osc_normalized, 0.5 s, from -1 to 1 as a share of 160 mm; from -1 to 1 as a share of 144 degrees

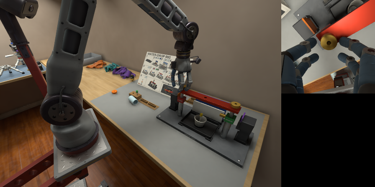R 810 -91 976, 1 0 -100, -33 -94 0, 43, tips 19 -29 147, 18 30 147, -18 29 147, -18 -29 146. Base. Camera 355 -488 1291, 42 75 -52, 85 -52 -6

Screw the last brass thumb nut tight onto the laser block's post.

[0.021, -0.111, 0.001, -0.004, 0.001, 0.415, 0.32, 0.000, 0.000, 0.000, 0.000, 0.000, 0.000, 0.000, 0.000, 0.000, 0.000, 0.000, 0.000, 0.000, 0.000, 0.000]
